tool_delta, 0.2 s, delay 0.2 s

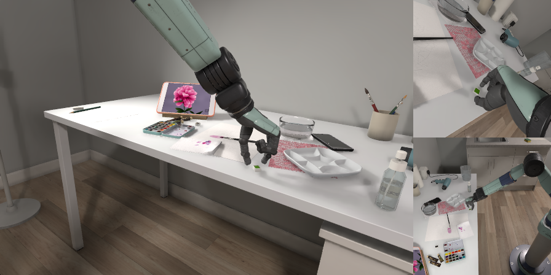R 132 248 573, 0 100 0, 98 0 21, 15, tips 15 26 125, 15 68 125, 6 44 74, -10 40 66, -22 39 60. Camera 1019, 1 33 95, 100 -4 0

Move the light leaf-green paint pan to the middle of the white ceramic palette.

R502504509500500500501t500500500i500500500m500500500r500500500l500500500
